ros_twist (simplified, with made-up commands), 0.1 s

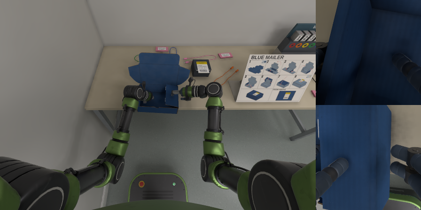R 595 -121 889, 40 38 -83, 3 -92 -40, 52, tips 0 -34 145, 12 36 146, -12 35 146. L 620 101 828, 47 23 -85, 10 -97 -21, 60, tips 0 39 145, 12 -38 146, -12 -38 146. Base. Head 0 58. Camera 99 0 1577, 53 0 -85, 0 -100 0

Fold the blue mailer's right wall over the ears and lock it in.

right_twist: {linear: {x: 0.013, y: 0.018, z: -0.029}, angular: {x: -0.15, y: -0.07, z: -0.03}}
right_gripper: {position: 0.064}
right_thumb: {thumb_x: 0.000, thumb_y: -0.137, thumb_z: 0.032}
right_index: {index_x: 0.000, index_y: 0.086, index_z: 0.016}
right_middle: {middle_x: 0.000, middle_y: 0.093, middle_z: 0.016}
left_twist: {linear: {x: 0.001, y: 0.003, z: -0.001}, angular: {x: 0.00, y: 0.00, z: 0.00}}
left_gripper: {position: 0.068}
left_thumb: {thumb_x: 0.000, thumb_y: 0.000, thumb_z: 0.000}
left_index: {index_x: 0.000, index_y: 0.000, index_z: 0.000}
left_middle: {middle_x: 0.000, middle_y: 0.000, middle_z: 0.011}
cmd_vel: {linear: {x: 0.000, y: 0.000}, angular: {z: 0.00}}
head: {pan: 0.00, tilt: 0.00}
